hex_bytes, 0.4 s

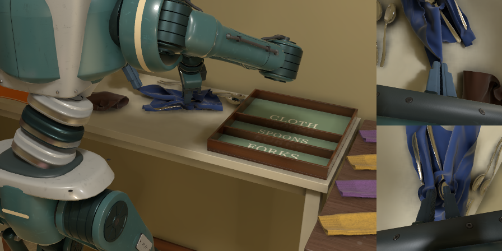R 2 685 1485, -7 91 40, -19 -41 89, 16. L -145 674 1547, 44 88 -17, -57 13 -81, 2. Base. Camera 719, 0 46 89, 100 -1 0

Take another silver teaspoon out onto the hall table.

8038138907FF7F9801E0E800800800800800800F97800800800
